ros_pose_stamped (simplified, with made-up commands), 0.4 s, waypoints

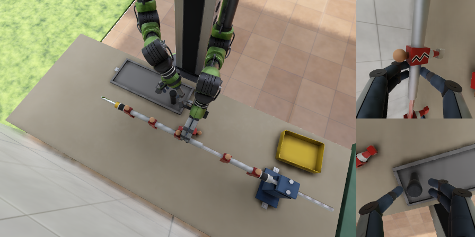R 480 144 107, 0 -2 -100, -19 -98 2, 51, tips 0 -35 145, 12 33 146, -12 34 147. L 645 297 130, 88 0 -47, -47 0 -88, 17, tips 0 15 144, 12 -18 146, -12 -18 146. Base. Camera 838 361 889, -31 -16 -94, -45 89 -1
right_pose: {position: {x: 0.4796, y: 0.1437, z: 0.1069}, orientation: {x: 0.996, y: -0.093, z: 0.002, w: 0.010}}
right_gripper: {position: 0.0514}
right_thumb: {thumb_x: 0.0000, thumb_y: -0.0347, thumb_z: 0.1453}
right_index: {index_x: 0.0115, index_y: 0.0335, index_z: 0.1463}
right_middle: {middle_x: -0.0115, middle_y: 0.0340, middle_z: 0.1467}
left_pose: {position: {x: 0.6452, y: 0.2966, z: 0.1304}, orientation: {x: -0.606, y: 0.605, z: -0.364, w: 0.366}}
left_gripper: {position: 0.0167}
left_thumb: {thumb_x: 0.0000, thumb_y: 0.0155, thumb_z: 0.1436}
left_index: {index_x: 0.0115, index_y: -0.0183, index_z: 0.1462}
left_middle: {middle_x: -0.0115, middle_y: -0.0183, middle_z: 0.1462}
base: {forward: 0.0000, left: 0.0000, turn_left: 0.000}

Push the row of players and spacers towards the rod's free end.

right_pose: {position: {x: 0.5056, y: 0.0413, z: 0.1406}, orientation: {x: 0.964, y: -0.205, z: -0.125, w: -0.116}}
right_gripper: {position: 0.0520}
right_thumb: {thumb_x: 0.0000, thumb_y: -0.0358, thumb_z: 0.1452}
right_index: {index_x: 0.0115, index_y: 0.0339, index_z: 0.1462}
right_middle: {middle_x: -0.0115, middle_y: 0.0342, middle_z: 0.1466}
left_pose: {position: {x: 0.6447, y: 0.2448, z: 0.1302}, orientation: {x: -0.605, y: 0.606, z: -0.364, w: 0.366}}
left_gripper: {position: 0.0026}
left_thumb: {thumb_x: 0.0000, thumb_y: 0.0015, thumb_z: 0.1377}
left_index: {index_x: 0.0115, index_y: -0.0048, index_z: 0.1416}
left_middle: {middle_x: -0.0115, middle_y: -0.0048, middle_z: 0.1416}
base: {forward: 0.0000, left: 0.0000, turn_left: -0.001}
